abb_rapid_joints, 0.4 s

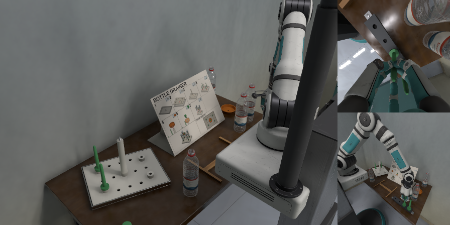R joints 61 40 108 0 32 28, 301 -441 123, -1 1 -100, 1 -100 -1, 9, tips 0 -11 147, 11 -3 147, 8 10 146, -7 11 147, -11 -3 147. Torso joints 834. Base. Camera -268 843 997, 60 -59 -54, -71 -70 -2
MoveAbsJ [61.2,39.8,108.3,-0.4,32.3,28.4], vmax, fine, tool0;
g_MoveTo 8.6;
Set_thumb [0.0,-11.0,146.5];
Set_index [11.2,-2.9,147.2];
Set_middle [7.7,10.4,146.2];
Set_ring [-7.3,10.8,146.8];
Set_little [-11.4,-3.3,147.3];
Set_torso [834.5];
Set_base [0.0,0.0,0.0];

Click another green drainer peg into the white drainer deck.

MoveAbsJ [60.6,33.6,110.0,-0.4,36.7,27.8], vmax, fine, tool0;
g_MoveTo 0.0;
Set_thumb [0.0,0.2,139.8];
Set_index [-5.8,2.1,137.0];
Set_middle [-1.0,-2.1,137.7];
Set_ring [2.1,-3.0,137.2];
Set_little [5.6,1.7,137.1];
Set_base [-0.1,-0.2,0.0];
